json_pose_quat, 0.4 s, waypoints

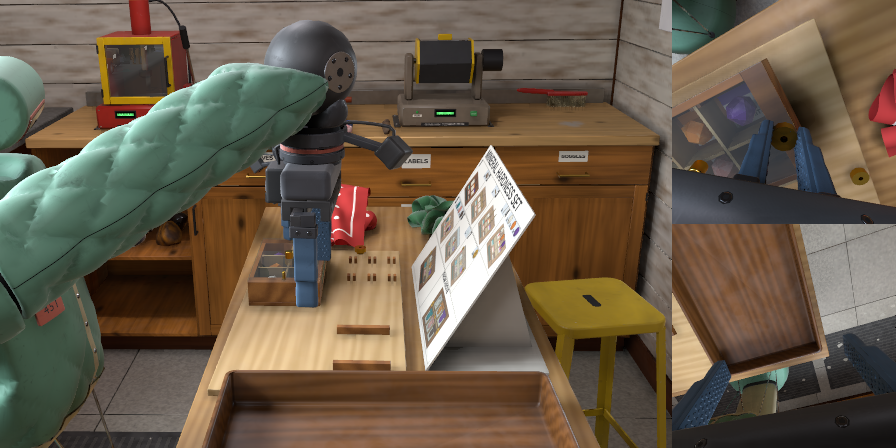R 631 -377 315, 0 0 -100, 0 -100 0, 110. L 489 368 81, 0 0 -100, 59 81 0, 22. Camera 730 -1106 628, -10 94 -34, 100 10 -1
{"right": {"position": [0.631, -0.377, 0.315], "rotation": [0.001, 1.000, 0.000, -0.001], "gripper": 0.110}, "left": {"position": [0.489, 0.368, 0.081], "rotation": [0.001, -0.310, -0.951, 0.000], "gripper": 0.022}}

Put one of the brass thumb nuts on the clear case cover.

{"left": {"rotation": [0.001, -0.316, -0.949, 0.000], "gripper": 0.037}}
